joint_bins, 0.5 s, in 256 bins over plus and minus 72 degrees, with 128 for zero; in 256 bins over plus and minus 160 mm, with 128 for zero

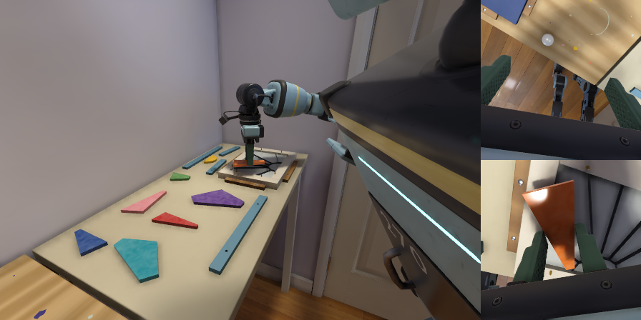R joints 148 100 -108 124 -88 99 15, 340 -482 68, 0 2 -100, 17 -99 -2, 33. L joints 152 36 -95 86 -65 105 -128, 523 207 272, 0 0 -100, 0 -100 0, 110. Torso joints 353. Base. Camera 306 192 336, 9 -92 -37, -100 -9 -1

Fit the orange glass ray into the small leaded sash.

123 137 136 110 122 131 147 66 128 128 128 128 128 128 128 255 128 128 128 128
